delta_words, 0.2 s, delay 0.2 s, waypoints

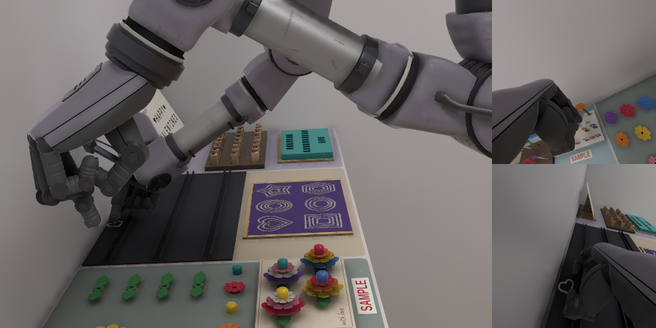R -274 485 1269, -40 92 2, 22 7 97, 17, tips 15 24 109, 23 68 110, 5 44 74, -11 40 66, -27 37 59. L -149 217 575, 0 100 0, 99 0 12, 0, tips 21 -44 80, 20 -47 125, 5 -44 74, -11 -40 66, -27 -37 59. Base. Camera 500, -2 30 95, 100 7 0

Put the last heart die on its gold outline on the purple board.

R left 5 down 13 away 1 tipaway 0 open 1t500499501i500500500m500500500r500500500l500500499 L right 0t500500500i500500501m500500500r500500500l500500500 B500500500
